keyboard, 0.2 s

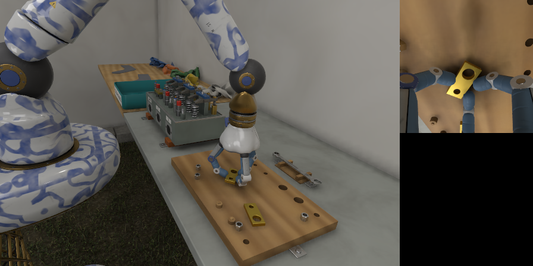R 102 351 513, 0 100 0, 94 0 -33, 25, tips 0 -26 133, 14 12 130, -13 12 130. Base. Camera 354, 2 41 91, 100 -4 0

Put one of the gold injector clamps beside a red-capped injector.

> a1 r30 w2 q1 x15
